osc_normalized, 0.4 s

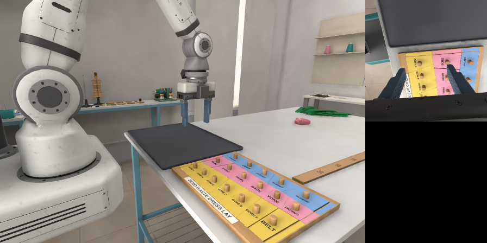R 436 -18 159, 0 1 -100, 100 -9 0, 70. Base. Camera 54 -505 318, 54 80 -25, 83 -56 0

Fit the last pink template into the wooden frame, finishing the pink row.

[-0.036, 0.029, 0.001, 0.000, 0.000, 0.000, -0.28, 0.000, 0.000, 0.000]
